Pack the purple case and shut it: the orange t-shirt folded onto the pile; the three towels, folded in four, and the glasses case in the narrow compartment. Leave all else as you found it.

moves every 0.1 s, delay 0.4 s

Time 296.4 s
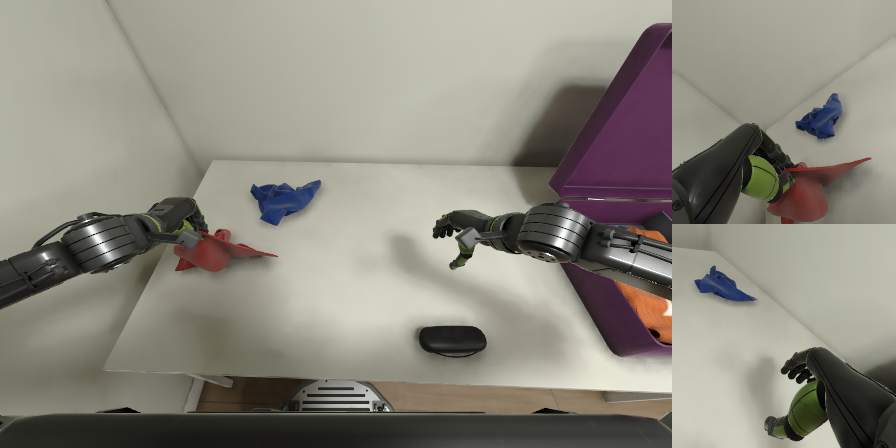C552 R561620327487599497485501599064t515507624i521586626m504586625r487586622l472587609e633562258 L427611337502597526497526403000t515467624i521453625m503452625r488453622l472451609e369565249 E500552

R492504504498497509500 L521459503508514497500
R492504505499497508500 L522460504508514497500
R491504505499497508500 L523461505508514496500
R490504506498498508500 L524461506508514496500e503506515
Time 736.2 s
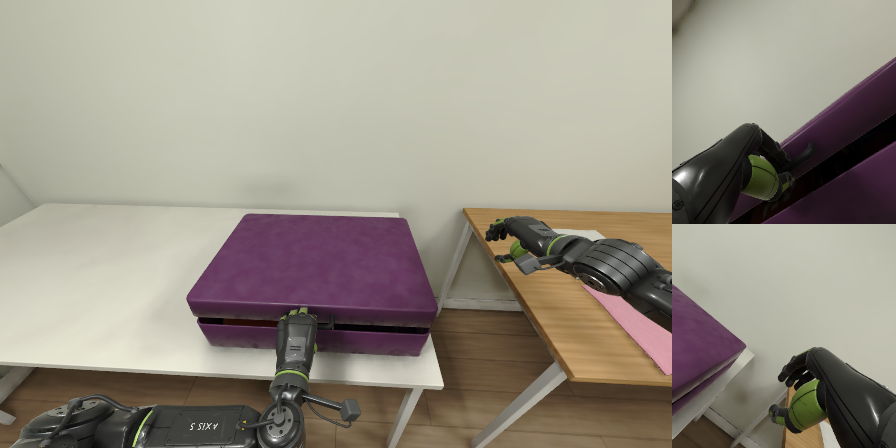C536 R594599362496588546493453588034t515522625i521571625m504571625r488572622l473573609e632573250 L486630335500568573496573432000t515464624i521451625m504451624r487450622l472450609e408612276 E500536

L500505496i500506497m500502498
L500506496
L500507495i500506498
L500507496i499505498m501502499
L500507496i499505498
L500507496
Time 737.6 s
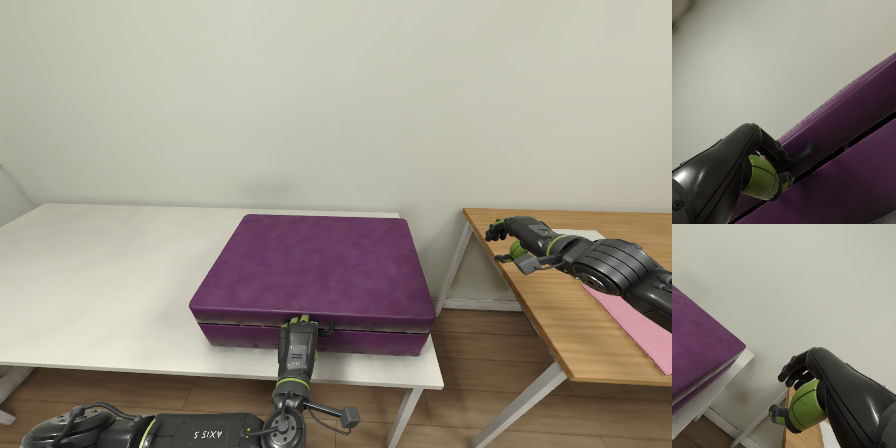C536 R594599363496588546493453588034t515522625i521571625m504571625r488572622l473573609e632573251 L486637335500568573495573432000t515464624i521451624m505451623r487451622l472450609e409614274 E500536

L500502496
L500503496
L500503496
L500503496
L500503496
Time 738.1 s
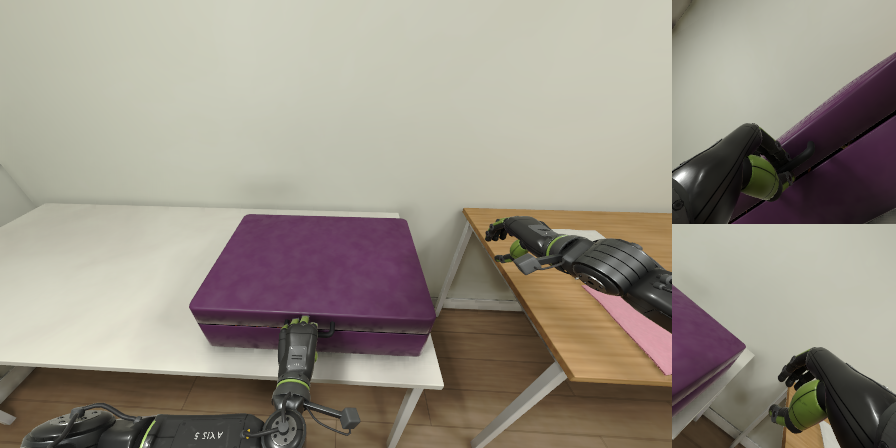C536 R594599363496588546493453588034t515522625i521571625m504571625r488572622l473573609e632573251 L486638335500568573496573432000t515464624i521451624m505451623r488450622l472450609e409614274 E500536

L500503496
Lm500501500
L500502496l502504498
Lt503476489
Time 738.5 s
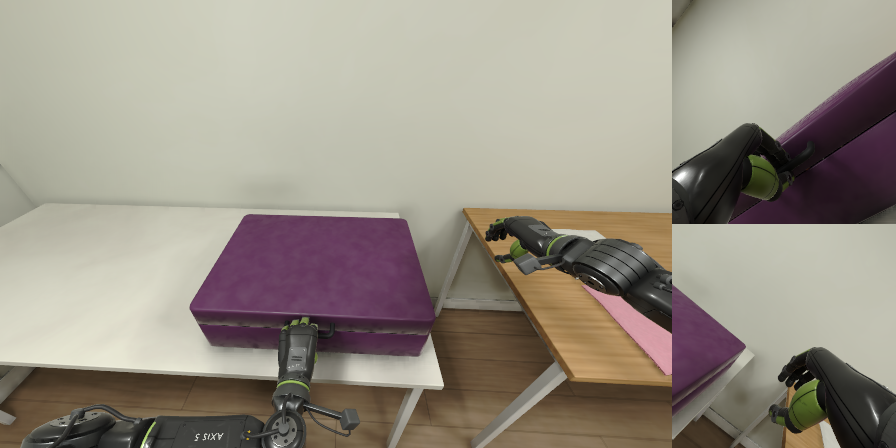C536 R594599362496588546493453588034t515522625i521571625m504571625r488572622l473573609e632573250 L486639335500568573496573432000t515464623i521451624m505452623r488451622l472448610e409615274 E500536

Li499506498
Lm500502498r501505497l502504499
Lt503477490
L500502496
Lr500504498l502505498
L500503496
L500504496m500501500
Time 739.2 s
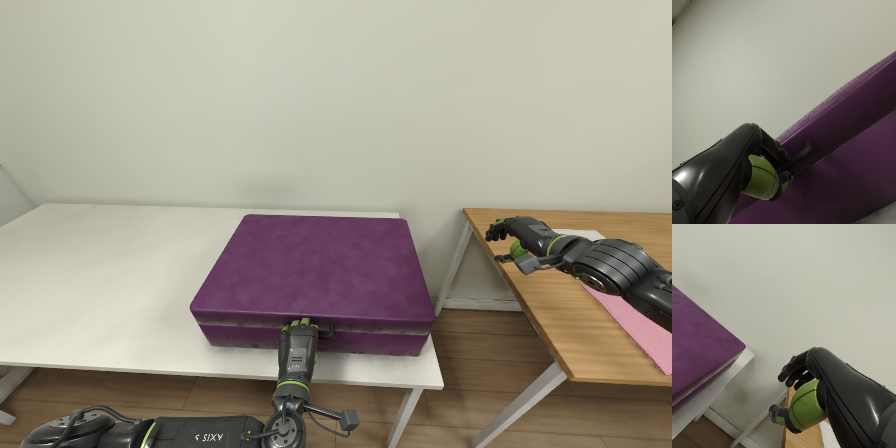C536 R594599363496589546493453588034t515522625i521571625m504571625r488572622l473573609e632573250 L486639335501568573496573432000t515462623i521451625m505452623r488451621l472447610e409615274 E500536

L500505496
Lt503478490m500502499
L499505496
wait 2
L499507497t502489496i500504499m500501500r501502499l501503499
L499506496t500501500i500501500m500500501r500501500l500501500
L499504496t500502500i500498500m500498500r500498500l500498500
L499503496t500504500i500496500m500495500r500496500l500495500
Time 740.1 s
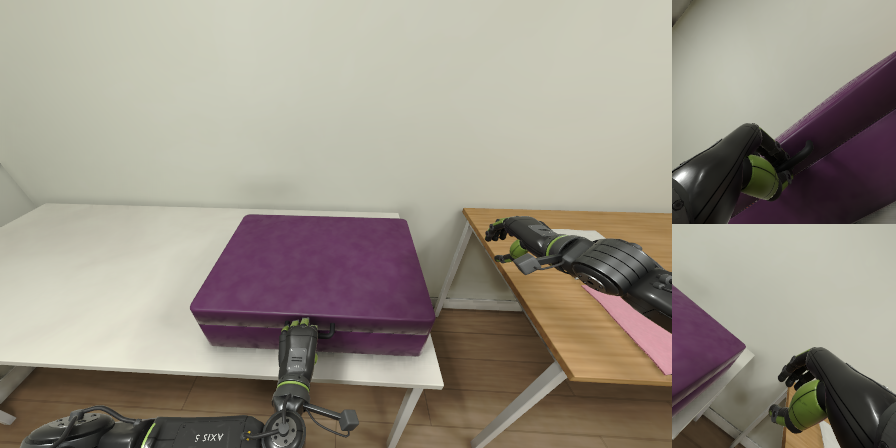C536 R594599363496588546493453588034t515522625i521571625m504571625r488572622l473573609e632574251 L486640335501568573495573432000t514461623i521450625m504453623r487451621l472446610e409615274 E500536

L499502495t500511501i500486500m500485501r500484500l500487499e500499502
L499500496t500520501i501471499m500480501r499473500l502475498
L499498497t501515501i500480499r501480499l501481499
L498497497i500490500m500487501r501488499l501490499
L498497497m500491501r501498500l500499500
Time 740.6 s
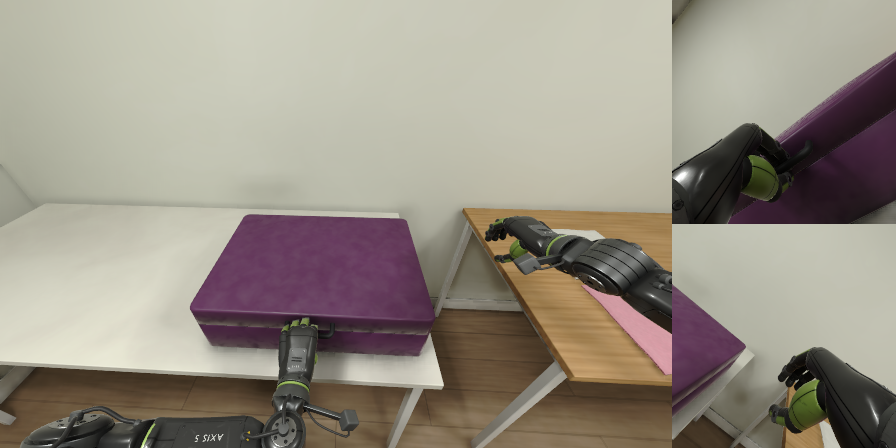C536 R594599363496588546493453588034t515522625i521571625m504571625r488572622l473573609e632574251 L487640335502569573496573432000t514463623i521448626m504451623r487449622l472444610e409615274 E500536

L498498498m500492501l500501500
L499498499
L499498499m499494501l500501500
L499498499
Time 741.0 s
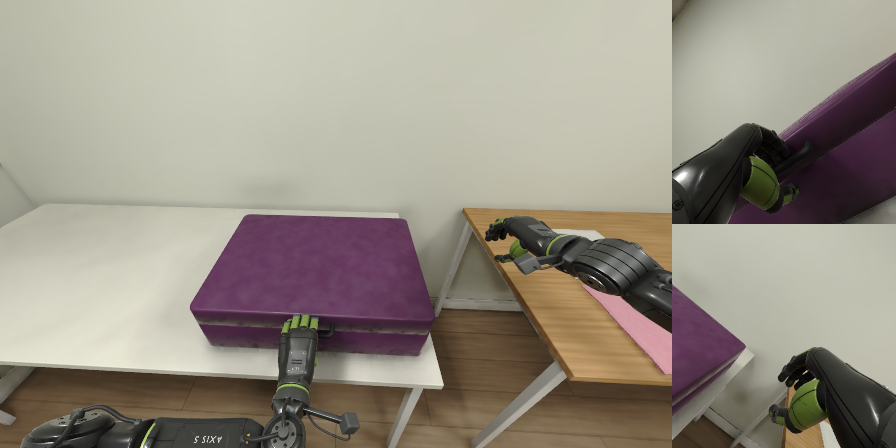C536 R594599363496588546493453588034t515522625i521571625m504571625r488572622l473573609e632574251 L487639334502569572496572431038t515481624i521425625m504431624r488424621l473421609e409615274 E500536

hold
hold
hold
L499498498
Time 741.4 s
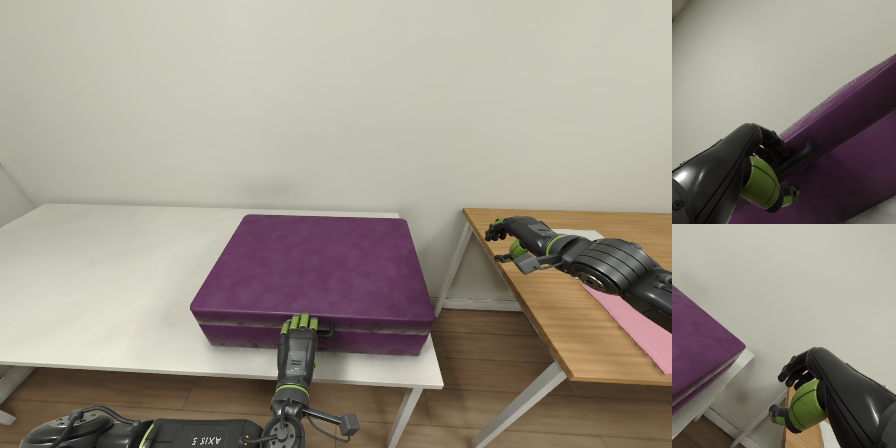C536 R594599363496588546493453588034t515522625i521571625m504571625r488572622l473573609e632574251 L486639333502569572496572431042t515482624i521424626m504426625r488424622l473421609e409615274 E500536

L499496497m500499501
L499495495m501501500
L499494493m501503500
L499492491
L500491491
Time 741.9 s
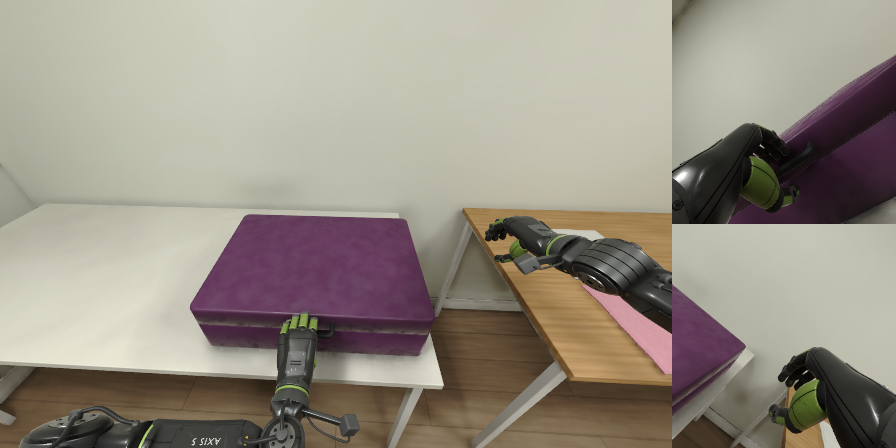C536 R594599363496588546493453588034t515522625i521571625m504571625r488572622l473573609e632574251 L486638333502569572497572431044t515482624i521424626m503422626r488424622l473422609e409615274 E500536

L499492492
L499493493
L499495495
L499496496
